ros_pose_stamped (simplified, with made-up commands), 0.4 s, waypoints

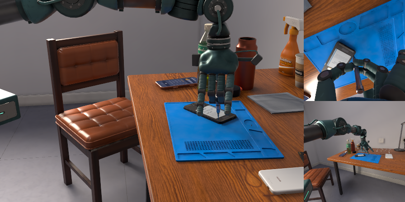R 672 479 65, 8 -3 -100, 34 -94 5, 0, tips 0 -10 127, 35 104 128, 12 6 130, -12 6 130, -35 89 140. Camera 1051 -299 404, -57 73 -37, 79 61 -1
pose: {position: {x: 0.6723, y: 0.4792, z: 0.0648}, orientation: {x: 0.984, y: 0.174, z: 0.036, w: 0.020}}
gripper: {position: 0.0000}
thumb: {thumb_x: 0.0000, thumb_y: -0.0103, thumb_z: 0.1274}
index: {index_x: 0.0345, index_y: 0.1036, index_z: 0.1280}
middle: {middle_x: 0.0115, middle_y: 0.0060, middle_z: 0.1298}
ring: {ring_x: -0.0115, ring_y: 0.0061, ring_z: 0.1297}
little: {little_x: -0.0345, little_y: 0.0895, little_z: 0.1397}

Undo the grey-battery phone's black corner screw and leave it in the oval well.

pose: {position: {x: 0.6719, y: 0.4792, z: 0.0627}, orientation: {x: 0.951, y: 0.307, z: 0.036, w: 0.025}}
gripper: {position: 0.0004}
thumb: {thumb_x: 0.0000, thumb_y: -0.0071, thumb_z: 0.1257}
index: {index_x: 0.0345, index_y: 0.1037, index_z: 0.1279}
middle: {middle_x: 0.0115, middle_y: 0.0034, middle_z: 0.1285}
ring: {ring_x: -0.0115, ring_y: 0.0030, ring_z: 0.1285}
little: {little_x: -0.0345, little_y: 0.0914, little_z: 0.1383}
